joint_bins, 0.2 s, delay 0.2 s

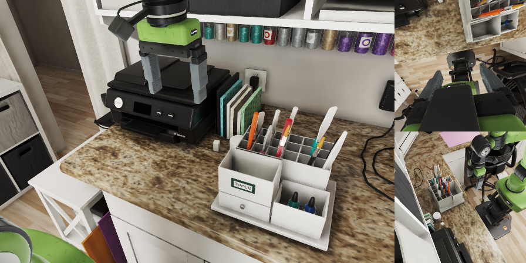R joints -1 13 -13 93 -10 73 -1, 385 -52 339, 3 -1 -100, -3 -100 1, 90. Torso joints 329. Camera 9 -318 553, 71 43 -56, 48 -87 -6

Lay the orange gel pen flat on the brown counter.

116 120 128 148 152 93 136 111 128
